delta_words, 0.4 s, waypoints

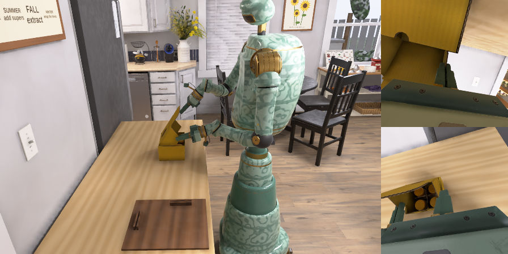R -67 523 1456, -69 72 0, 0 0 100, 0. L -83 607 1270, -97 25 0, 1 1 -100, 2. Base. Camera 1597, -1 39 92, 100 3 0

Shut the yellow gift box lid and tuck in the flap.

R left 28 up 61 near 23 tipright 9 open 1 L down 1 near 1 tipaway 0 close 2 B500500500
